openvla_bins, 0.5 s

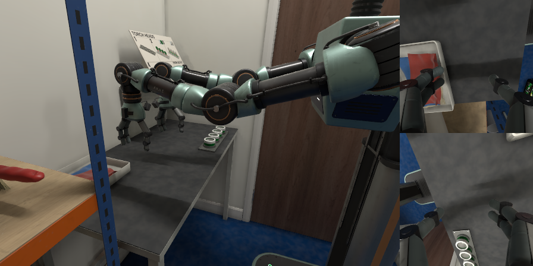R -120 -20 912, 10 96 28, -86 -6 51, 79, tips 0 -49 145, 12 47 147, -12 47 147. L -223 36 749, -3 94 35, 87 20 -46, 80, tips 0 49 145, 12 -48 147, -12 -48 146. Base. Camera 1216, 3 -94 -34

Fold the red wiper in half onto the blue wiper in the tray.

done
